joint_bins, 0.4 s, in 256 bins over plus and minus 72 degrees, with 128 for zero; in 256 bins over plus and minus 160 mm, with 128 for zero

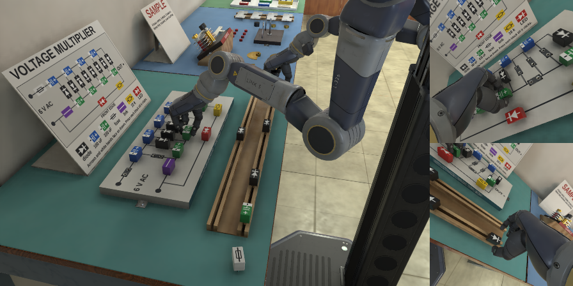R joints 1 -44 20 122 29 -46 -25, 260 -271 64, 0 1 -100, 100 0 0, 29, tips 15 16 124, 15 77 126, 6 43 74, -10 40 66, -21 39 59. L joints -34 11 1 84 -22 -65 39, 472 11 43, -1 0 -100, -100 -2 1, 8, tips 15 -30 124, 16 -59 126, 7 -45 62, -10 -43 56, -22 -42 51. Torso joints 667. Base. Camera 199 811 583, 19 -80 -57, -97 -23 0

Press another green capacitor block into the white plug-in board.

128 128 128 128 128 128 128 77 128 128 128 128 128 128 128 128 128 128 128 128 128 128 128 128 128 128 127 128 129 128 0 129 128 127 128 128 128 128 128 128 128 128 128 128 128 128 128 128 128 128
